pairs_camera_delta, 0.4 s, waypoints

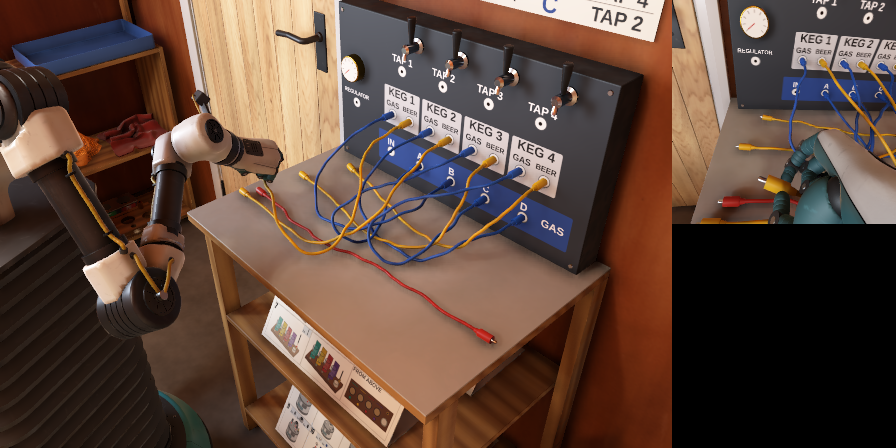R -157 -109 1279, -7 41 91, 95 -24 18, 2, tips 18 34 106, 19 57 108, 7 44 63, -10 42 57, -22 42 51. Base. Camera 754, -4 -81 -58

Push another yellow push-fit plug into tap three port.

position x=+86 y=-40 z=-41 rotation rx=+3.6 ry=+19.6 rz=+11.4 grip=-2 thumb thumb_x=+1 thumb_y=+16 thumb_z=-9 index index_x=+2 index_y=-15 index_z=-10 middle middle_x=+0 middle_y=+0 middle_z=+0 ring ring_x=-1 ring_y=+0 ring_z=+0 little little_x=+0 little_y=+0 little_z=+0 | base forward=+0 left=+0 turn_left=+0.0
